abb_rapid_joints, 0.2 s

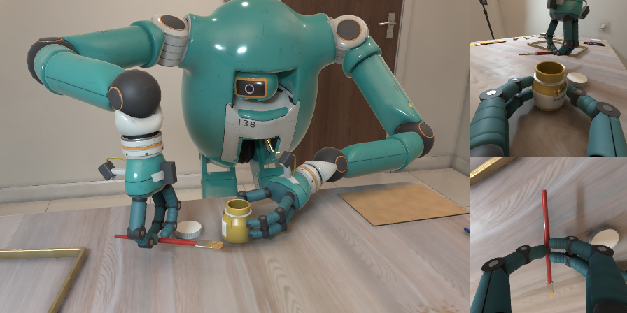R joints 93 71 -62 86 -92 82 65, 591 -291 37, 6 7 -100, -88 48 -2, 3, tips 0 -11 129, 12 8 130, -12 8 130. L joints 66 33 -54 100 -153 18 -69, 536 -139 30, 45 -87 -22, -89 -46 0, 46, tips 0 33 145, 12 -30 146, -12 -30 146. Torso joints 363. Camera 1206 -286 394, -92 18 -34, 19 98 0
T_ROB_R: MoveAbsJ [92.6,70.6,-62.3,86.2,-91.8,81.9,65.5], vmax, fine, tool0;
T_ROB_R: g_MoveTo 2.8;
T_ROB_R: Set_thumb [0.0,-11.4,128.7];
T_ROB_R: Set_index [11.5,8.4,130.1];
T_ROB_R: Set_middle [-11.5,8.4,130.1];
T_ROB_L: MoveAbsJ [65.9,32.8,-54.4,99.8,-152.6,18.0,-69.5], vmax, fine, tool0;
T_ROB_L: g_MoveTo 46.1;
T_ROB_L: Set_thumb [0.0,33.0,144.9];
T_ROB_L: Set_index [11.5,-30.1,146.3];
T_ROB_L: Set_middle [-11.5,-30.4,146.0];
Set_torso [362.7];

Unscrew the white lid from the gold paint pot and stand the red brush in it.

T_ROB_R: MoveAbsJ [91.5,74.3,-59.2,90.7,-89.4,78.7,53.0], vmax, fine, tool0;
T_ROB_R: g_MoveTo 0.0;
T_ROB_R: Set_thumb [0.0,-9.4,127.1];
T_ROB_R: Set_index [11.5,6.6,129.2];
T_ROB_R: Set_middle [-11.5,6.6,129.2];
T_ROB_L: MoveAbsJ [65.9,32.7,-54.4,99.7,-152.6,17.9,-69.5], vmax, fine, tool0;
T_ROB_L: g_MoveTo 31.1;
T_ROB_L: Set_thumb [0.0,-0.5,132.0];
T_ROB_L: Set_index [11.5,-4.0,138.2];
T_ROB_L: Set_middle [-11.5,-4.0,138.4];
